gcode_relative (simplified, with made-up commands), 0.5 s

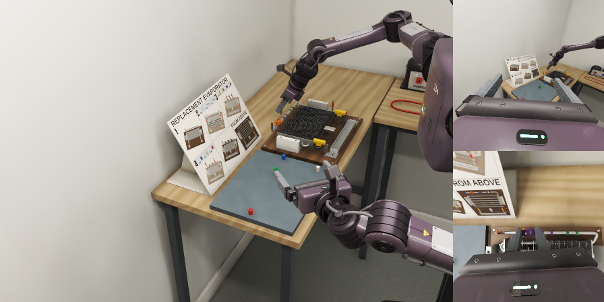R 549 -522 130, 46 -12 -88, -27 -96 0, 27. L 457 273 404, 44 -90 -7, -90 -44 -2, 110. Base. Camera 467 1142 1045, 15 -82 -56, -99 -15 -5

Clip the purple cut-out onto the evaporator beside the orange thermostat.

T1 G91 G1 X-15.9 Y-44.0 Z-24.3 A-0.3 B0.1 C-3.9 S0.0
T2 G91 G1 X0.1 Y-0.3 Z0.0
